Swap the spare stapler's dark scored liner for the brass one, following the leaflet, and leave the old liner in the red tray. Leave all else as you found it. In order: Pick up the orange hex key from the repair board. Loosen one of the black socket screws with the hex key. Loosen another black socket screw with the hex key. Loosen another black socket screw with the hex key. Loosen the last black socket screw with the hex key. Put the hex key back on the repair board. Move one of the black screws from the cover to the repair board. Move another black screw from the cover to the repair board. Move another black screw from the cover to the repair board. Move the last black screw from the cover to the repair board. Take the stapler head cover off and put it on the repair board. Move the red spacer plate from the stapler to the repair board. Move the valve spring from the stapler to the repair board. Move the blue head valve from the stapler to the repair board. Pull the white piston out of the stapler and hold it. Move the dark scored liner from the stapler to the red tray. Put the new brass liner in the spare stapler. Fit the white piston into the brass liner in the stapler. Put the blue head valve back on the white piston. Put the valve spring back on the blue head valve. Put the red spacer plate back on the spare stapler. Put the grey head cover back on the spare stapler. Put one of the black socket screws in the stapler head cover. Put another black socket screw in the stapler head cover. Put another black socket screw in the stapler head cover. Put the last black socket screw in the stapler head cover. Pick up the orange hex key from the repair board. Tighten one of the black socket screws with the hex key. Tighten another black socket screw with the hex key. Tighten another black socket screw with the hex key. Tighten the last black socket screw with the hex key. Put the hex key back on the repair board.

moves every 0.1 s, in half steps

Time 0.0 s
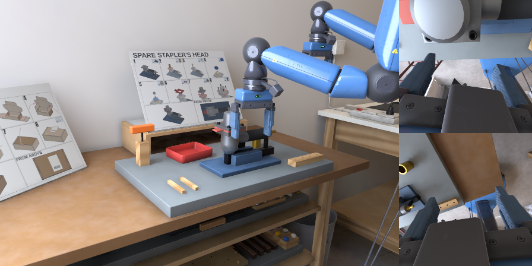C516 R607537569500600500594500535094e669503526 L539569488500600500594500535094e612525457

hold
B500502501
B499507504
B498514507
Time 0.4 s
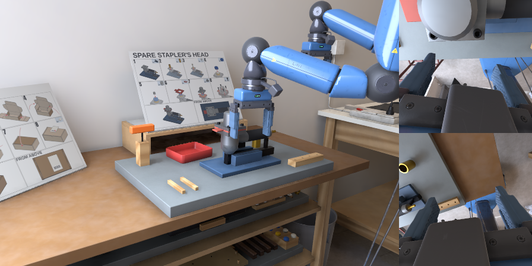C516 R605537568500600500593501536094e668503525 L538568486500600500593500536094e610525456

B497521510
B496527514
B495533517
B495538519
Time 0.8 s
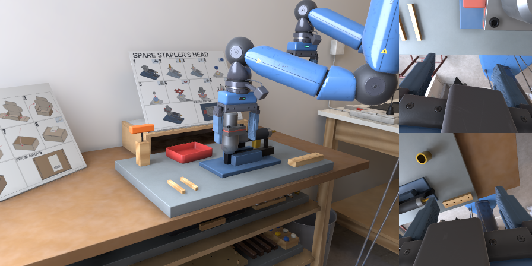C516 R588537558500600500592500540094e655503519 L525569473500600500592500540094e600525447

B494541521
B493544523
B493546523
B493548524
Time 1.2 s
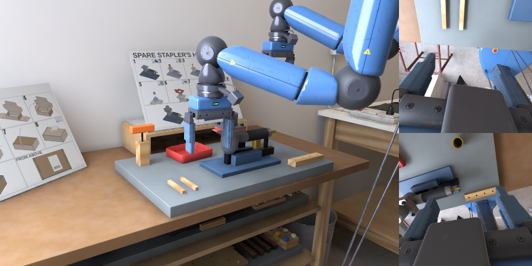C516 R563537542500600500589500546094e633503508 L506569453500600500589500546094e583525432

B492547525
B493546524
B494544522
B494542521
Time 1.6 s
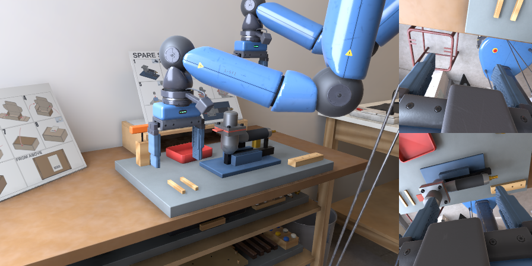C516 R538537522500600500585500553094e611503494 L488569430500600500585500553094e567525415

B494538519
B495533517
B496527514
B497521511
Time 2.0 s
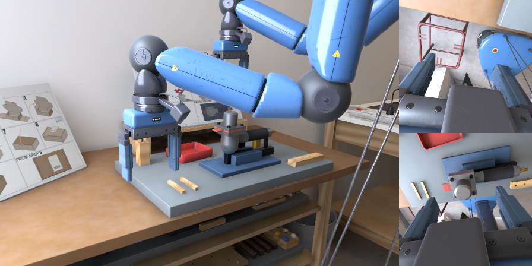C516 R523537509500600500582500557094e595503483 L477569413500600500582499557094e556525402

B498514507
B499507504
hold
hold
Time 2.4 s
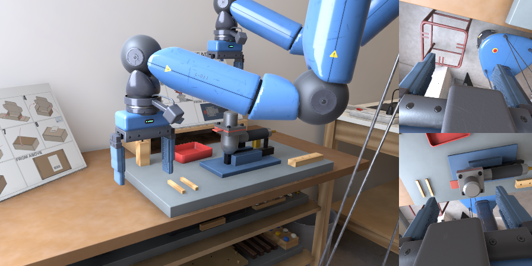C516 R520537506500600500582500558094e591503480 L475569410500600500582500558094e553525398

hold
hold
hold
hold
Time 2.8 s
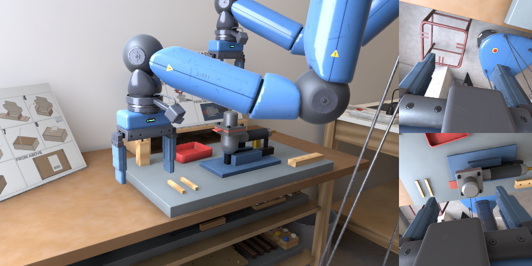C516 R520537506500600500582500558094e592503480 L476569410500600500582500558094e554525399

hold
hold
hold
L496496537
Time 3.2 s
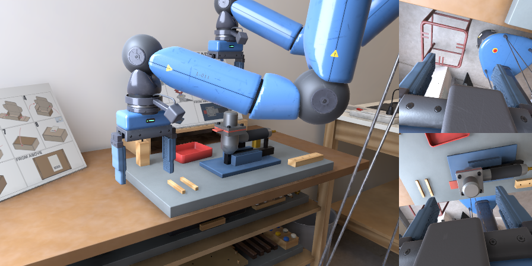C516 R520537506500600500582500558094e591503480 L476569411500600500582500558094e553525399

L488494574
L484494592
L482494598
L483492602500502500500
